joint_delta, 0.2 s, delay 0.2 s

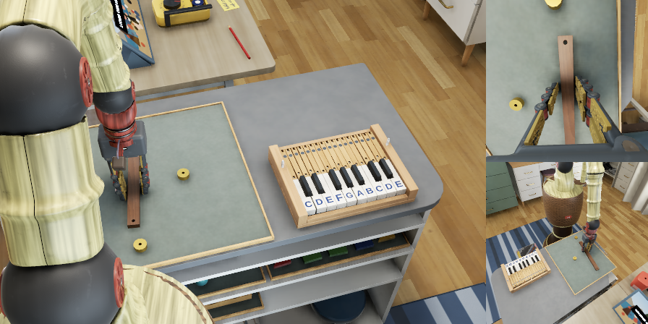R joints -6 28 45 89 0 18 -1, 532 57 751, -1 0 -100, -14 99 0, 36. Torso joints 252. Base. Camera -278 -196 1754, 66 1 -75, 2 -100 1

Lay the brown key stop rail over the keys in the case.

R500500500500499499501464
